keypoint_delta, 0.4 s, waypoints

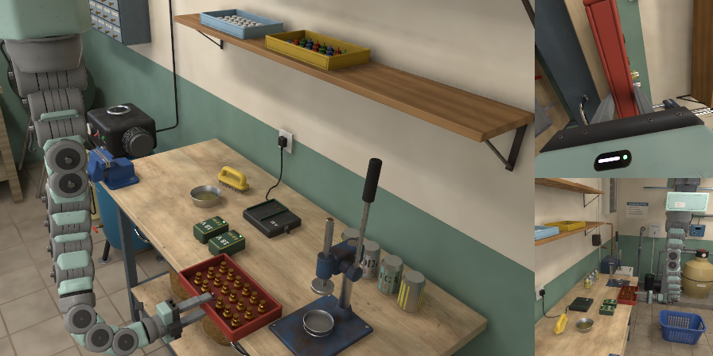R -142 1006 1053, 81 0 59, 0 -100 0, 39. Base. Camera 1906, 2 49 87, 100 -3 0

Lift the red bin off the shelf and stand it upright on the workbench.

R500499500500460500500536500 B500500500
